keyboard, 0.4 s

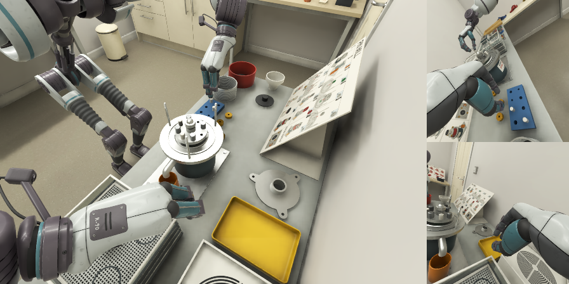R -63 360 135, 36 87 32, 89 -43 16, 15, tips 21 40 153, 30 76 154, 6 75 154. L 1 422 582, 2 99 -11, 32 10 94, 10, tips 21 -36 153, 23 -80 155, 9 -54 93. Base. Camera 540, 0 77 63, 100 -1 0

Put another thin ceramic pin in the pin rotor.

L> d3 f6 w8 e1
